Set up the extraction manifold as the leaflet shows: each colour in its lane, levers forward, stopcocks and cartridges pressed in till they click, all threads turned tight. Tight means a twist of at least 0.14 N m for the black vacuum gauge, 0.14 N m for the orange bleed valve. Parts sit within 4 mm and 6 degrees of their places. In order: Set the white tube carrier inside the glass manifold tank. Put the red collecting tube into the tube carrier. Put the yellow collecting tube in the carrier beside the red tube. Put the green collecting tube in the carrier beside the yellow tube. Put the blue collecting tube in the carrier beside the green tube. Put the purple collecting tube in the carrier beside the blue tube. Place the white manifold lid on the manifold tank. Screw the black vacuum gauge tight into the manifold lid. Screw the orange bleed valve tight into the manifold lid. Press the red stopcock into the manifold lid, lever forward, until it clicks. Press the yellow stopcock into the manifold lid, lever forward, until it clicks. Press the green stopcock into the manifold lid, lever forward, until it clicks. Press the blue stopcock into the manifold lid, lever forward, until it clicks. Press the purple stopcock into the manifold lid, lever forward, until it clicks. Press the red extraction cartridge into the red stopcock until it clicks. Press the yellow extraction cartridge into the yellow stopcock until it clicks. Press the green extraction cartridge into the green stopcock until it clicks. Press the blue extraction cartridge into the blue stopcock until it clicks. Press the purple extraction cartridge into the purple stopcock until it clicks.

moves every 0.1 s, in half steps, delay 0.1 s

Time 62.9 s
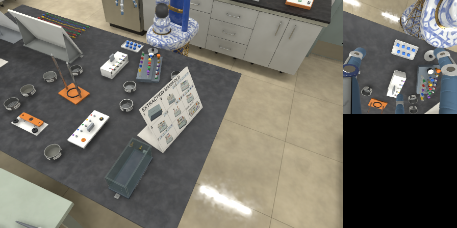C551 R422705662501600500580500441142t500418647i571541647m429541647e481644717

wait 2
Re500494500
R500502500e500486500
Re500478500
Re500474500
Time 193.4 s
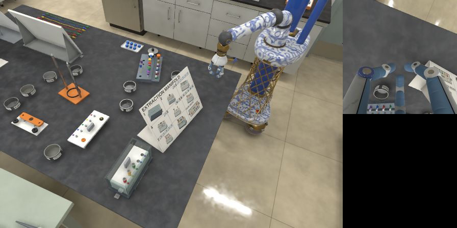C551 R575740531500600500440500420022t500481646i516510647m484509646e647663569

B478455500
B479457500
B481459500
B482461501
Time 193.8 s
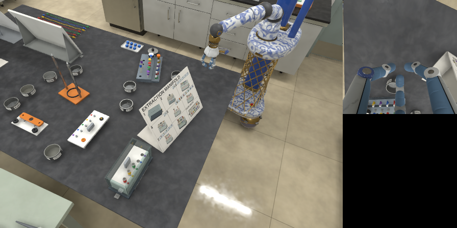C551 R566740550500600500440500420022t500481646i516510647m484509646e638663588

B483465501
B484468500
B486471500
B488474500
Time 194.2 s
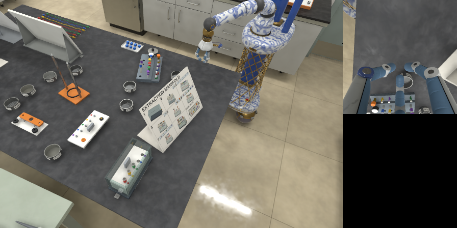C551 R559740565500600500440500420022t500481646i516510647m484509646e631663602

B490478500
B492482500
B494487500
B495491500
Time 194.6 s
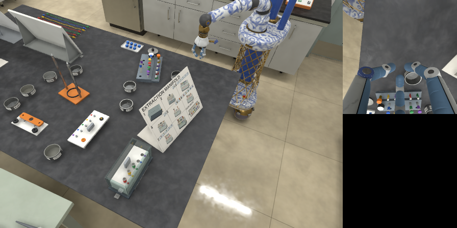C551 R554740574500600500440500420022t500481646i516510647m484509646e627663609

B497495500
B500497500
B505495501
B510489501
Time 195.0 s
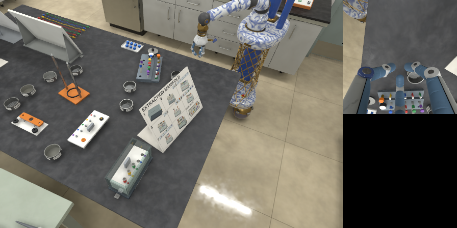C551 R553740575500600500440500420022t500481646i516510647m484509646e625663611

B515482501
B520476501
B525471502
B530466502
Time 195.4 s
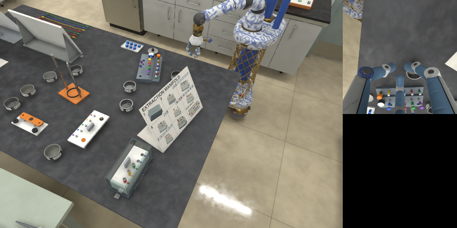C551 R542740575500600500441500419022t500481646i516510647m484509646e612663610

B533461502
B536458503
B539455503
B541453503
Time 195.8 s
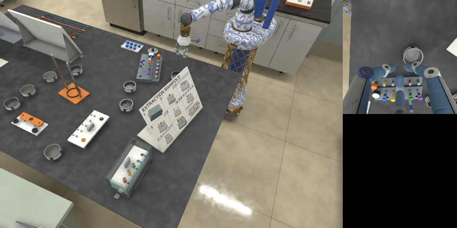C551 R521740572500600500441500419022t500481646i516510647m484509646e589663608

B542451503
B542451503
B541451503
B540453502
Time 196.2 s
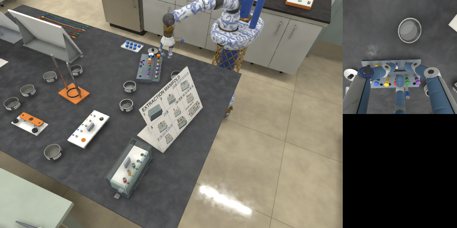C551 R494740570500600500442500419022t500481646i516510647m484509646e563663606

B538455502
B535459502
B532462503
B528467502
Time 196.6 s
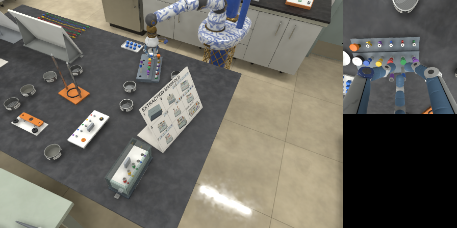C551 R470740567500600500443500418022t500481646i516510647m484509646e539663604

B524472502
B519478501
B514484501
B508491500
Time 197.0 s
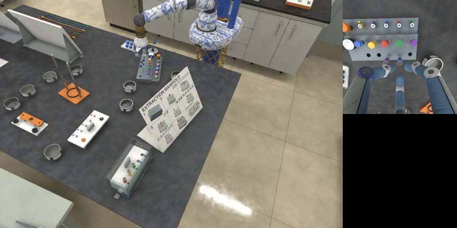C551 R456740565500600500443500418022t500481646i516510647m484509646e527663603

hold
hold
hold
hold
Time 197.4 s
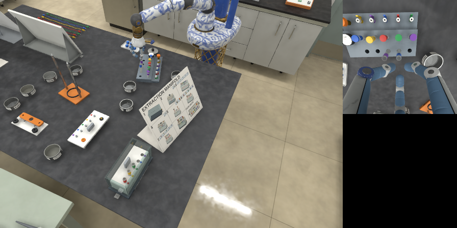C551 R454740565500600500443500418022t500481646i516510647m484509646e526663603

R500512502
R500524502500498500500
R500530502
R501528504
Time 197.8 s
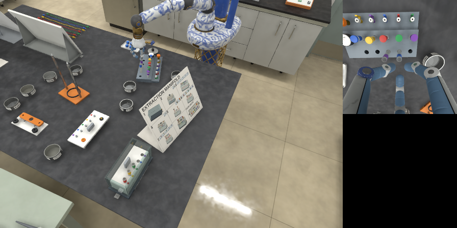C551 R454743566500600500444500417022t500481646i516510647m484509646e525664602

R501518504
R500506500
hold
hold
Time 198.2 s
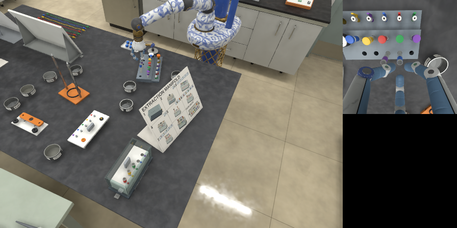C551 R455746566500600500444500417022t500481646i516510647m484509646e525664602

R500516500
R502534500500498500500
R502538500
R500534500
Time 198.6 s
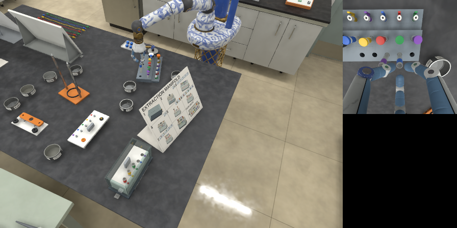C551 R455752566500600500444500417022t500481646i516510647m484509646e525667601

R500526502
R500518500
R500508500
hold
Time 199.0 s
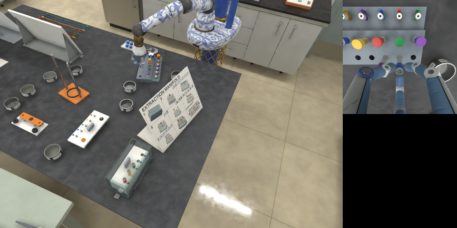C551 R455756566500600500444500417022t500481646i516510647m484509646e524668601

hold
Rt500504501i495497500m503498501
hold
Rt500505500i495497499m504498500
Rt500506500i495497500m505497500
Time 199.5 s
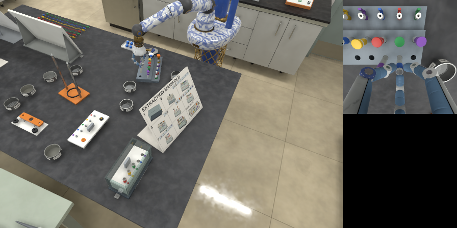C551 R455756566500600500444500417015t500485647i513508647m486508647e524668601

Rt500501499i499499499m501499499
Rt500505497i493495496m507496496
Rt500510494i487492491m513492491
Rt500514493i483490490m517490490
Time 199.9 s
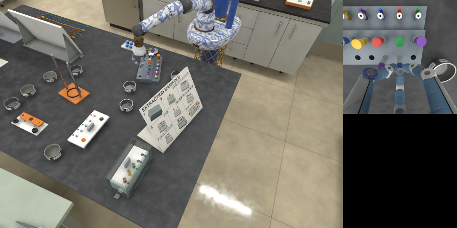C551 R455756566500600500444500417011t500486647i511507647m488507647e524668601

Ri484491490
Rm515491491
hold
hold
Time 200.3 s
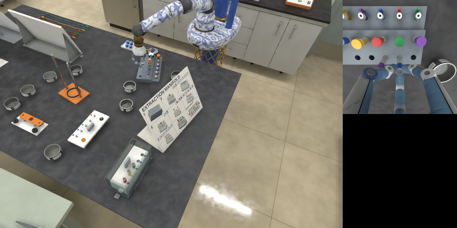C551 R455756566500600500444500417010t500487646i510507646m489507646e524668601

R500486500
R500472500
R500454502
R500440502i486490491
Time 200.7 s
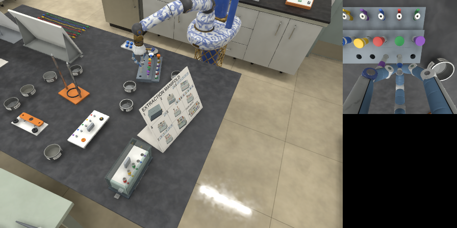C551 R455752566500600500444500417010t500487646i510507646m489507646e525666602

R500420500
R500404500e506472511
R502394502
R504396501500502500500
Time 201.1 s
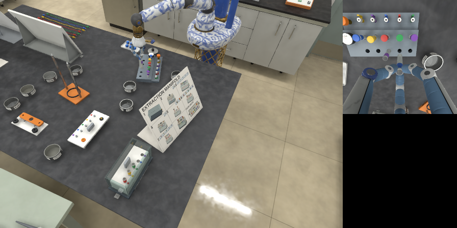C551 R455734566500600500444500417010t500487646i510507646m489507646e527659605

R504416501
R504442499
R502470500
hold
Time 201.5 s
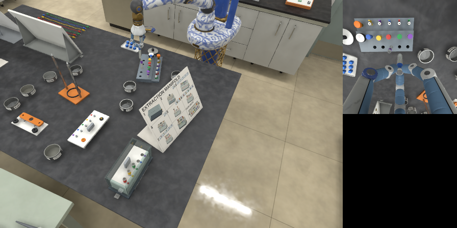C551 R456718566500600499444499417010t500487646i510507646m489507646e527655607

hold
R500500500
hold
B499502500
B497505499
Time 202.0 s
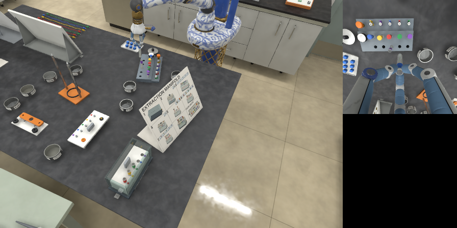C551 R456717566500600500444500417010t500487646i510507646m489507646e527655607

B494509498
B491512497
B489516496
Ri486489490 B486520496
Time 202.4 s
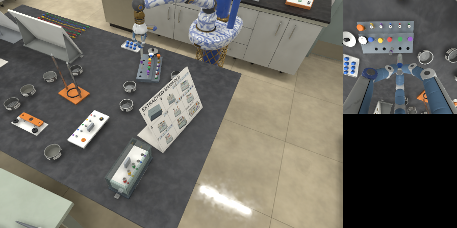C551 R460717567500600500443500418010t500487646i510507646m489507646e532655607

B484523495
B482526495
B480529494
B478532493
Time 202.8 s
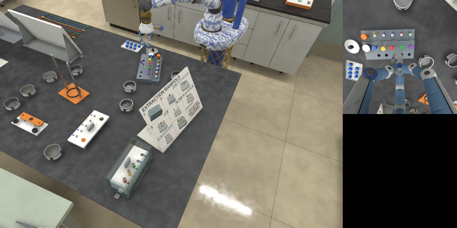C551 R471717568500600500442500418010t500487646i510506646m489507646e545655608

B477535493
B475537493
B474538492
B473539491
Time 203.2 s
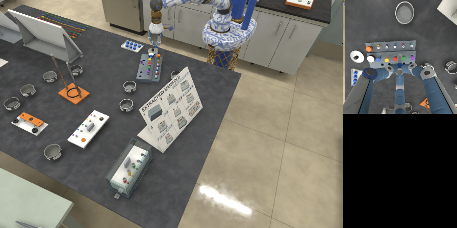C551 R487718569500600500440500420010t500487646i510506646m489507646e562655608

B472541491
B471542492
B471542492
B471542491
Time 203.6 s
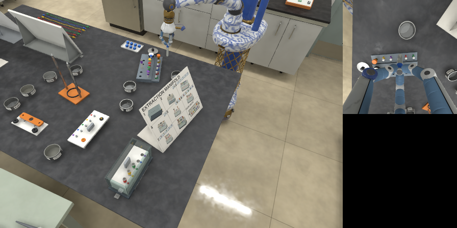C551 R506717571500600500438500421010t500487646i510506646m489507646e582655608

B472542491
B472542491
B472541491
B473540492
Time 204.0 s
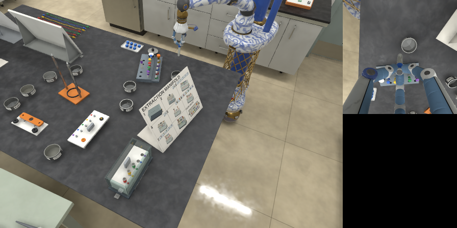C551 R525717572500600500436500423010t500487646i510506646m489507646e602655607

B474538492
B475536492
B477534493
B479531494
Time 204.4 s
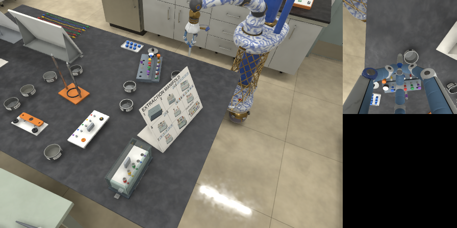C551 R542717573500600500434499425010t500487646i510506646m489507646e619655605

B481528494
B482526495
B484523495
B487519496
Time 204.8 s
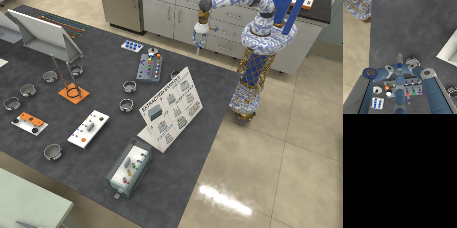C551 R555717573500600500433500426010t500487646i510506646m489507646e632655604

B490515497
Rt500513493i487489491m514491491 B492512497
B494508498
B497504499
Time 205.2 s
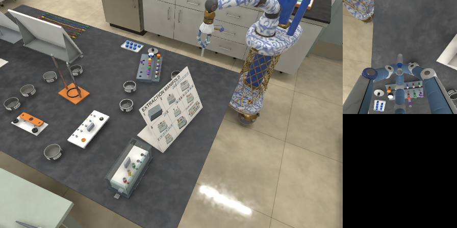C551 R561717573500600500432499426010t500487646i510506646m489507646e637655604

B500503500
B503507499
B507513498
B510521497
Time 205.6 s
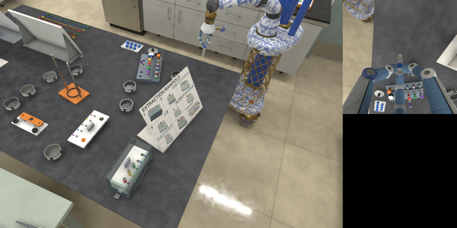C551 R562717572500600499432499427010t500487646i511506646m489506646e639655601

B513528495
B517534494
B520540494
B523546493
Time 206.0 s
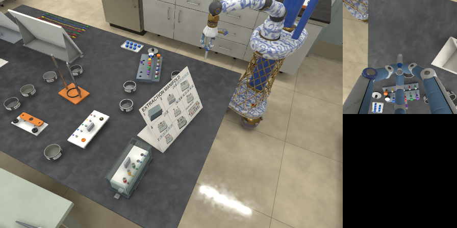C551 R566717560500600499431499428010t500487646i511506646m489506646e643655587

B525551491
B527555491
B529559491
Rm513491492 B530562490
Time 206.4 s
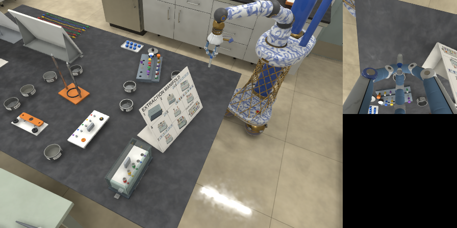C551 R571717540500600499429499429010t500487646i511506646m489506646e649655564

B531564489
B532564489
B532564490
B531564490
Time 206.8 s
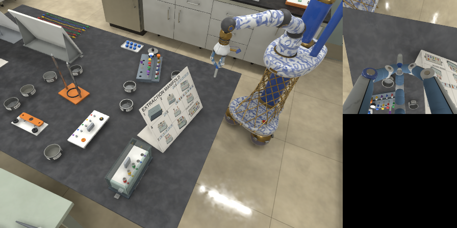C551 R577717515500600500427500432010t500487646i511506646m489506646e656655536

B530563490
B529560490
B528556491
B526553492
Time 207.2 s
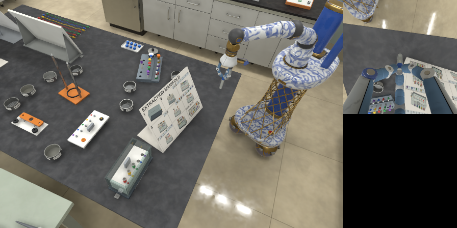C551 R583717491500600500425500434010t500487646i511506646m489506646e662655511

B524548492
B521543493
B518537494
B515531495
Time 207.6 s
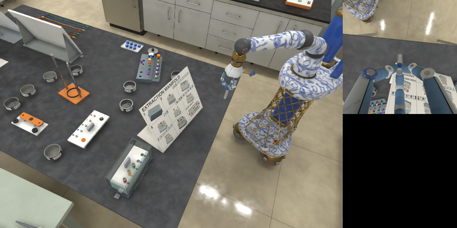C551 R586718472500600500424500435010t500487646i511506646m489506646e665655492

B511524496
B508516497
B504509499
B502503500
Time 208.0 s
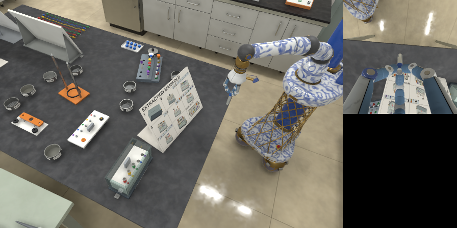C551 R587717464500600500423500436010t500487646i511506646m489506646e667655484

B502500500
B505500499
B508500499
R500500498 B511500500
